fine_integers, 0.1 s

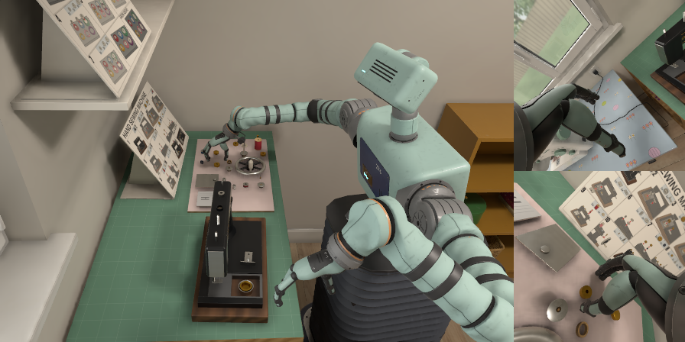R 492 -520 49, 0 0 -100, 98 -18 0, 52, tips 13 7 104, 20 72 105, 6 72 105. L 413 362 343, 0 0 -100, -100 0 0, 81, tips 13 10 103, 18 -89 104, 3 -90 105. Base. Camera 604 809 966, -16 -79 -59, -98 18 3
49155,-51965,4930,24063,20154,-15,5186,1270,712,10440,2021,7152,10494,571,7163,10471,41333,36178,34317,22206,-22179,-41,8060,1270,1034,10331,1782,-8904,10426,343,-8954,10525,0,0,0

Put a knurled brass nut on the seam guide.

49203,-51974,4602,24062,20156,-11,4978,1273,1065,10441,2020,6861,10494,570,6921,10473,41327,36190,34312,22205,-22178,-36,8060,1268,1032,10331,1783,-8904,10426,343,-8953,10525,9,8,1
